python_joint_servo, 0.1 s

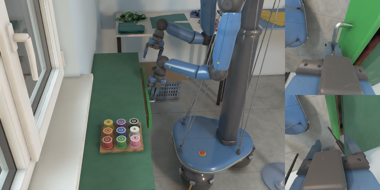R joints -8 -13 130 -2 -102 -83, 393 -182 816, 27 0 -96, 96 -1 27, 81. L joints -34 -5 97 -8 -81 125, 402 37 674, 23 1 -97, 97 1 23, 12. Torso joints 618. Base. Camera 565 1553 1682, -5 -83 -55, -100 7 0
right.servo_j([-0.136, -0.220, 2.263, -0.041, -1.777, -1.440])
right.gripper.move(0.081)
left.servo_j([-0.588, -0.086, 1.690, -0.136, -1.414, 2.174])
left.gripper.move(0.012)
torso.move(0.618)
base.move(0.000, 0.000, 0.000)

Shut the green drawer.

left.servo_j([-0.566, -0.061, 1.667, -0.128, -1.402, 2.144])
left.gripper.move(0.008)
